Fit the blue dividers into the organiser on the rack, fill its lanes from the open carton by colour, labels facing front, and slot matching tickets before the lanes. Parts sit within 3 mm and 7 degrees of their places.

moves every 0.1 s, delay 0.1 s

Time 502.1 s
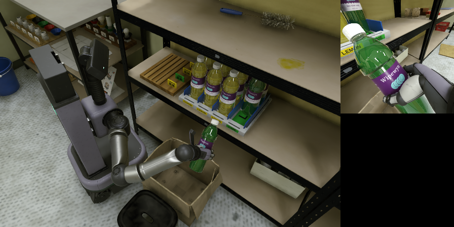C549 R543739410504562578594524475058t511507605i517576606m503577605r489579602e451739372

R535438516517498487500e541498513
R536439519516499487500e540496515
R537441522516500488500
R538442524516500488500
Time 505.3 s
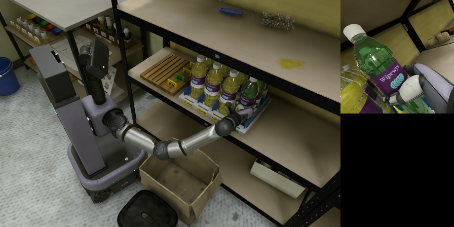C549 R588701444516506599599501484058t513506605i517576606m503577606r489578602e492735399

R500510503
R499510502500500499500
R499509501t503521498i500487500m500494499r501496500
R499505500t501507500i500496500m500498500r500499500
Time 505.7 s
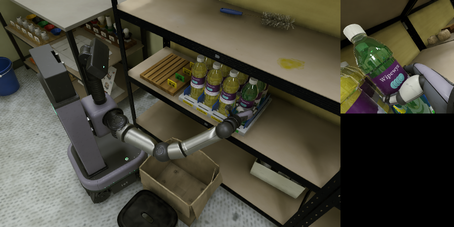C549 R589705445515505599599501485058t513506605i517576606m502577606r489578602e492737398

Rt500499500i500501500m500501500r500501500
Rt501498500i500502500m500502500r500502500
Rt501498500i500503500m500503500r500503500
Rt501497500i501503500m500504500r500504500
Rt501487499i501507500m501512500r501510500
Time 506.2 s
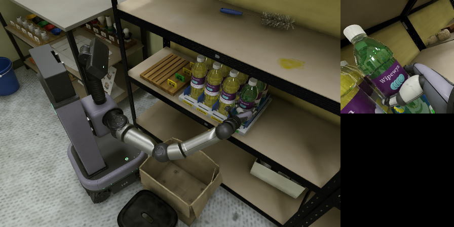C549 R589705445515505599599500485067t512501605i517581605m502581606r489582602e491737398

Rt501485497i501507499m501509499
Rt501490498i501508497m501506499
Rt500497500i501504499
R499499501
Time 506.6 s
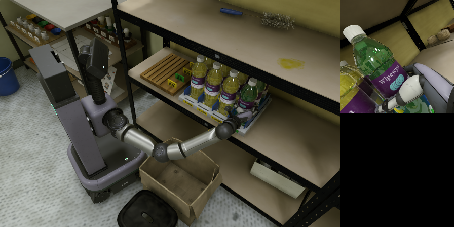C549 R589705444515505599599501485081t513488603i518588605m503589605r489590602e491737398

Ri500502499
hold
R500500501i500499500
R501501501
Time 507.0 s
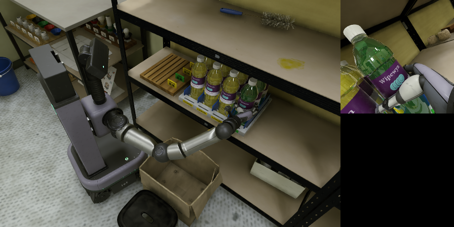C549 R589705445515505599599501485081t513489603i518590604m503590605r489590602e491737398

hold
hold
R499499500
hold
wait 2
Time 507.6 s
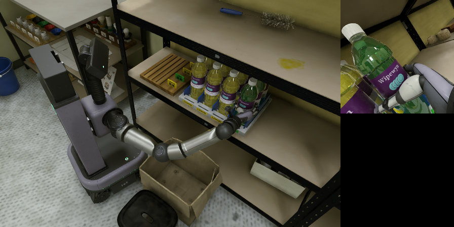C549 R589706445515505599599501485081t513489603i518589604m503590605r489590602e492737398

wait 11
R499499496
R499498491
R498498484
R497498481
R497498484
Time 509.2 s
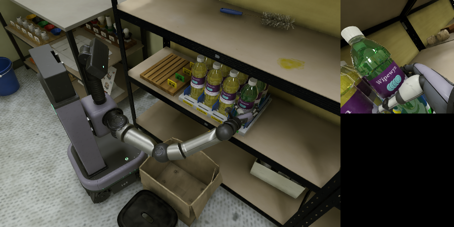C549 R589705441515505599599501485081t513489603i518589604m503590605r489590602e491737397

hold
hold
hold
hold
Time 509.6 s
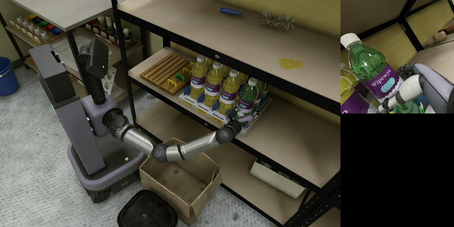C549 R588705438515505599599501485081t513489603i518589604m503590605r489590602e491737397

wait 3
R498499493
R495497485499500501500
R482489477495499504500
R467480476489499507500
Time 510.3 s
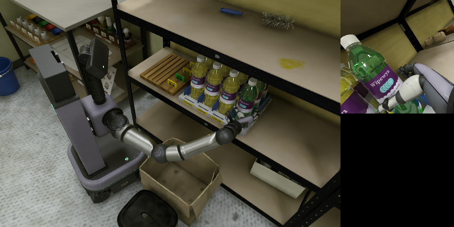C549 R587705435515506599599501485081t513489603i518589604m503590605r489590602e490736396

R451474483484500510500
R441475493481501512500
R438482510481504511500
R438490526482506510500
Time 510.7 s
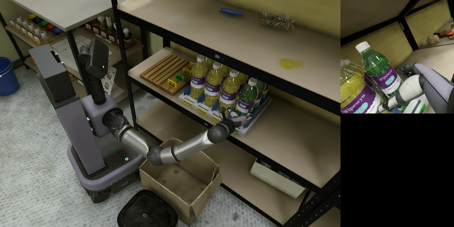C549 R575699431513521597599508485081t513489603i518589604m503590605r489590602e485734391

R441498539484508507500
R443503547486509505500
R445507551487509504500
R446508553487509504500
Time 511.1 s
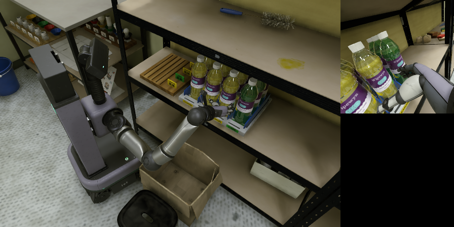C549 R556698440518540590596513475081t513489603i518589604m503590605r489590602e480735386

R446509554487509504500
R446508554487509504500
R446508553487509504500
R447508553487509504500
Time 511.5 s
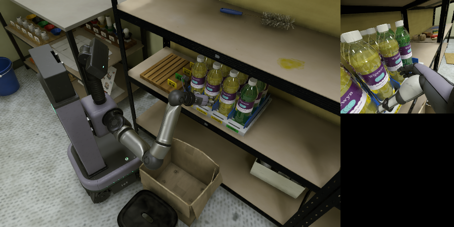C549 R539701457525553581592513463081t513489603i518589604m503590605r489590602e482734388

R447508553487509504500
R447508553487509504500e522461543
R447509554487509504500e515452546
R448510554486509504500t500507501i499493501m500495500r500496500e506443548
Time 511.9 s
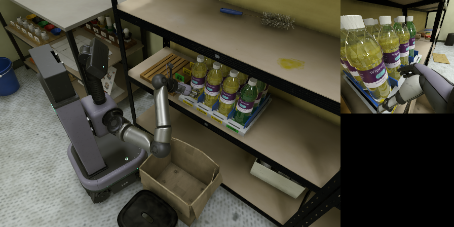C549 R522704474530565570587511452081t513489603i518589604m503590605r489590602e490725400

R450512555485510504500m500494500r500495500e497437552
R455515555485511503500i500495501m500494500e488435554
R466517548486510501500r500496500e484445551
R478518538488509500500e485460544
